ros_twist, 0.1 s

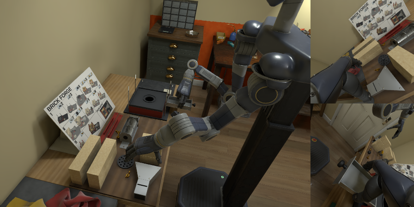R 353 -187 84, 21 1 -98, 0 100 1, 74, tips 15 3 125, 24 92 126, 6 92 125, -10 43 56, -22 42 51. L 451 380 193, 0 0 -100, -100 0 0, 96, tips 15 12 123, 21 -106 124, 4 -106 125, -13 -107 122, -28 -104 102. Base. Camera 355 881 832, 12 -80 -59, -98 -21 8

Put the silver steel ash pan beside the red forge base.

right_twist: {linear: {x: -0.002, y: -0.005, z: -0.153}, angular: {x: 0.00, y: 0.00, z: 0.00}}
right_gripper: {position: 0.060}
right_thumb: {thumb_x: 0.000, thumb_y: 0.000, thumb_z: 0.000}
right_index: {index_x: 0.000, index_y: 0.000, index_z: 0.000}
right_middle: {middle_x: 0.000, middle_y: 0.000, middle_z: 0.000}
right_ring: {ring_x: 0.000, ring_y: 0.000, ring_z: 0.000}
right_little: {little_x: 0.000, little_y: 0.000, little_z: 0.000}
left_twist: {linear: {x: 0.000, y: 0.000, z: 0.000}, angular: {x: 0.00, y: 0.00, z: 0.00}}
left_gripper: {position: 0.096}
left_thumb: {thumb_x: 0.000, thumb_y: 0.000, thumb_z: 0.000}
left_index: {index_x: 0.000, index_y: 0.000, index_z: 0.000}
left_middle: {middle_x: 0.000, middle_y: 0.000, middle_z: 0.000}
left_ring: {ring_x: 0.000, ring_y: 0.000, ring_z: 0.000}
left_little: {little_x: 0.000, little_y: 0.000, little_z: 0.000}
cmd_vel: {linear: {x: 0.000, y: 0.000}, angular: {z: 0.00}}
